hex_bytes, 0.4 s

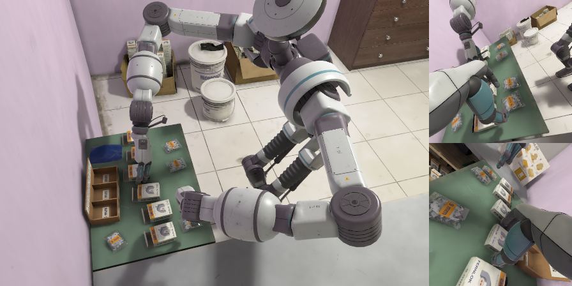R -266 1212 930, -23 97 -4, 18 0 -98, 79, tips 21 8 154, 30 107 155, 5 108 155. L -57 1153 695, -1 100 -1, 42 0 -91, 44, tips 20 -14 150, 22 -102 151, 8 -54 93. Base. Camera 2036, 2 74 67, 100 -3 0

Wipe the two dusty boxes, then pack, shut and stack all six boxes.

7AB7176258008008005817FE8138008008008008008008008097EBA797FF80181DA11800800800800800800800800800800800800
